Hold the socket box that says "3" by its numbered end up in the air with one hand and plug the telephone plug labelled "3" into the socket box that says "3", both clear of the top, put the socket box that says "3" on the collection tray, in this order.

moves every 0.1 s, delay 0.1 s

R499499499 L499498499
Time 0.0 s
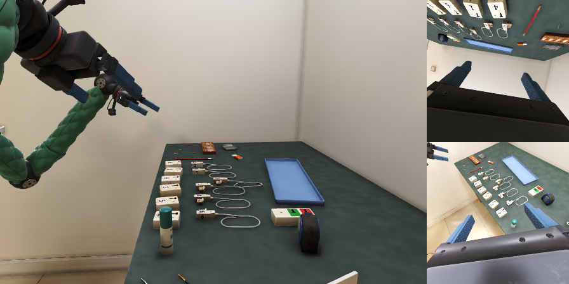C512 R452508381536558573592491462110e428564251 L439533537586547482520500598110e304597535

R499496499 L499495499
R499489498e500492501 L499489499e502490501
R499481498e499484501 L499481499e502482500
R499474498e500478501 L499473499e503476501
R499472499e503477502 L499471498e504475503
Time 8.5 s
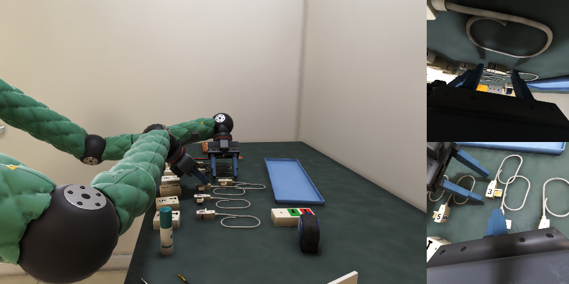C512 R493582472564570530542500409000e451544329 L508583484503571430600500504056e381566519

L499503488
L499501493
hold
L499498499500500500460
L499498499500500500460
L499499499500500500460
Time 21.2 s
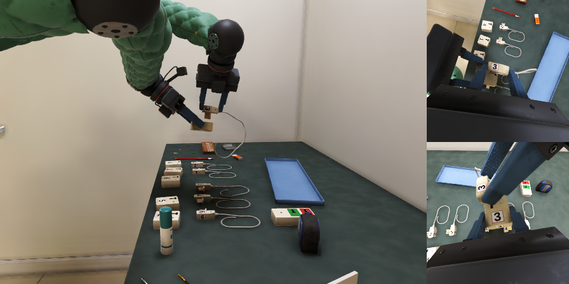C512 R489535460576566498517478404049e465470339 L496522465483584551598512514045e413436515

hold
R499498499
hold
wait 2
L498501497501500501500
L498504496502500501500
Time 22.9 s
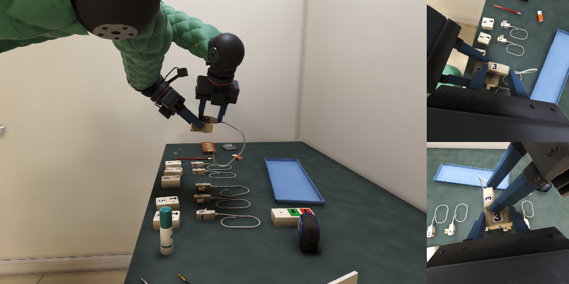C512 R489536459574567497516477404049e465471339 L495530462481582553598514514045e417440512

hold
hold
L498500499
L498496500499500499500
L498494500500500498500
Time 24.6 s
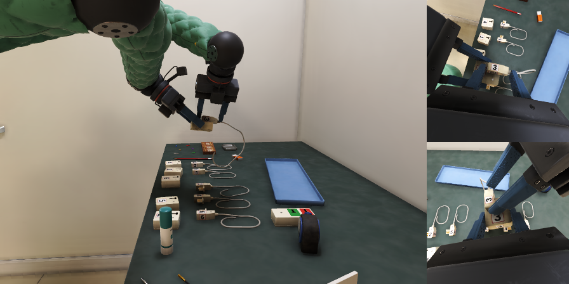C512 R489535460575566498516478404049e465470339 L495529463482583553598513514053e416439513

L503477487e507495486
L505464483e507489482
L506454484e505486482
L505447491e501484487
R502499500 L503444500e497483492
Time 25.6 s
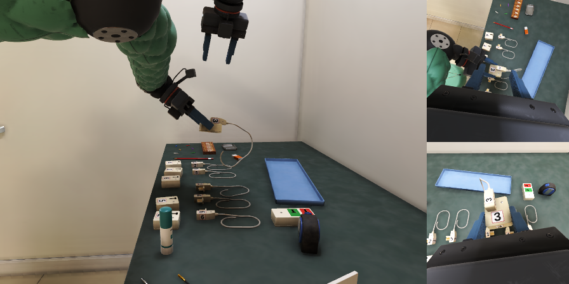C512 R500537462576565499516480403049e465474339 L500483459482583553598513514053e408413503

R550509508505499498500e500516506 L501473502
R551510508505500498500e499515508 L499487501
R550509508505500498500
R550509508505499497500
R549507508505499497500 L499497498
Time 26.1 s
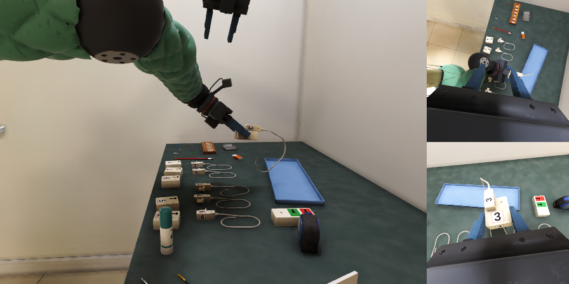C512 R528544466578563505515488402049e465481342 L501474459482583553598513514053e406412503

R550508507505500498500
R550511506505500498500e495522524
R546516505505499498500
R540523501504499497500
R529534494504500498500
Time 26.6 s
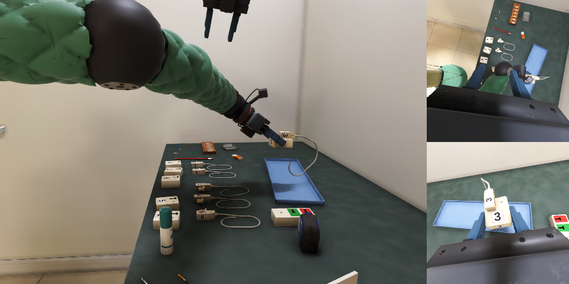C512 R554551470579560510516496401049e463490350 L501474459482583553598513514053e407411503

R518542488503500498500
R507547483502500498500
R499546482502500499500e495532499
R496539484e495527500
R496532488e495525506
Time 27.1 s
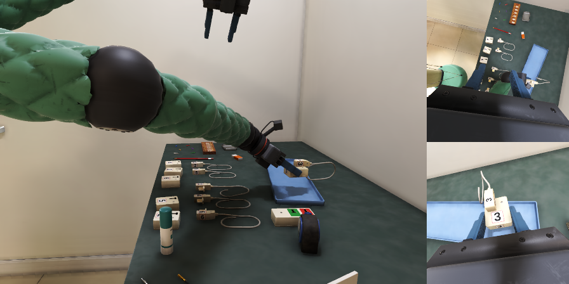C512 R561575463581558512515500401049e462504348 L501474459482583553598513514053e407411503

R498523494e493521509
R498514498e493517510
R499505499e495511512
R499501498
hold
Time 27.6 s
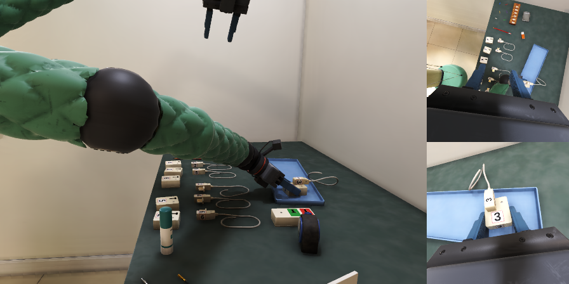C512 R561584462581557513515500401049e461508348 L501474459482583553598513514053e407411503

R499501498500500500500
hold
hold
R499501498500500500515
hold
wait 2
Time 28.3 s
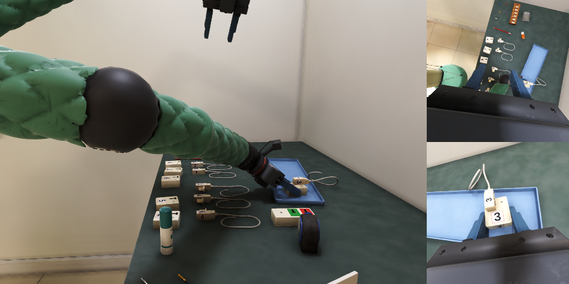C512 R560585461581557513516500401064e461509348 L501474459482583553598513514053e407411503

R498496499
R493490498
R488483497
R481475496
R477470495
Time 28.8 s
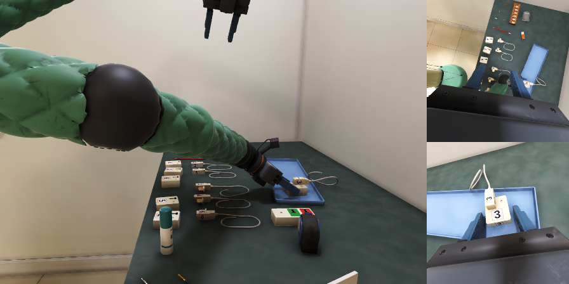C512 R557580461581557513515500401064e463505343 L501474459482583553598513514053e407411503

R476468495
R477469496e503486492
R481476497e502489497
R488484497
R494491498
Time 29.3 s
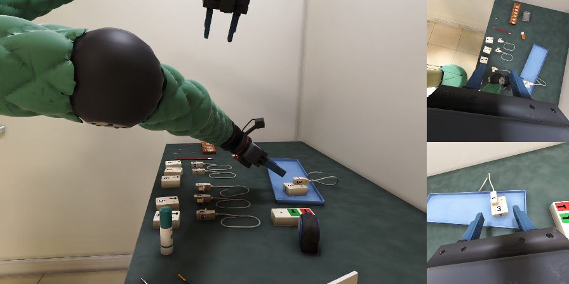C512 R546566459581557513516500401064e465496336 L501474459482583553598513514053e407411503

R498496499
hold
hold
hold
hold
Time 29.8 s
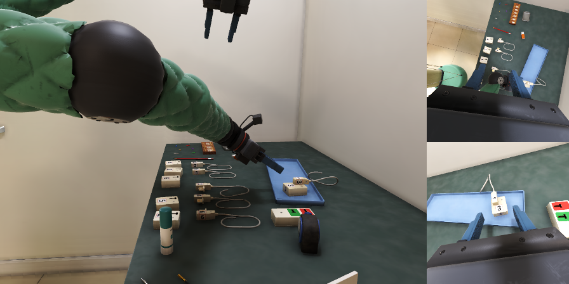C512 R545565459581557513516500401064e465496336 L501474459482583553598513514053e407411503

hold
hold
hold
hold
hold
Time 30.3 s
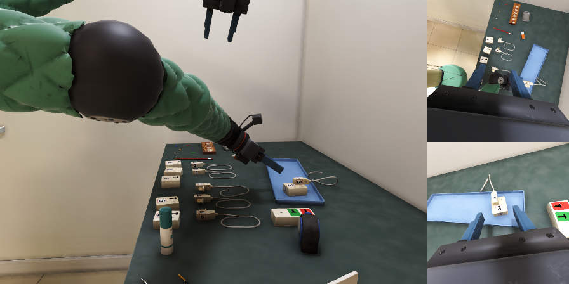C512 R545565459581557513515500401064e465496336 L501474459482583553598513514053e407411503

done
